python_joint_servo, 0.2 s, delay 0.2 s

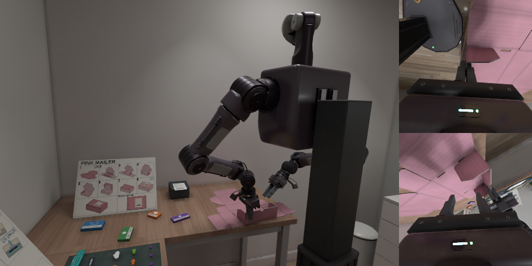R joints -15 31 -5 92 -72 -12 19, 312 -146 98, 5 72 -69, -86 39 34, 50. L joints 26 32 -83 99 -44 -49 30, 252 21 45, 4 -18 -98, 99 -9 6, 2. Torso joints 931. Base. Camera -472 677 602, 88 -45 -15, -45 -89 2
right.servo_j([-0.259, 0.533, -0.091, 1.607, -1.252, -0.211, 0.334])
right.gripper.move(0.050)
left.servo_j([0.446, 0.556, -1.452, 1.727, -0.777, -0.857, 0.522])
left.gripper.move(0.002)
torso.move(0.931)
base.move(0.000, 0.000, 0.000)

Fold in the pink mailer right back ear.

right.servo_j([-0.151, 0.671, -0.165, 1.523, -1.248, -0.042, 0.673])
left.servo_j([0.446, 0.555, -1.450, 1.725, -0.780, -0.856, 0.525])
left.gripper.move(0.000)
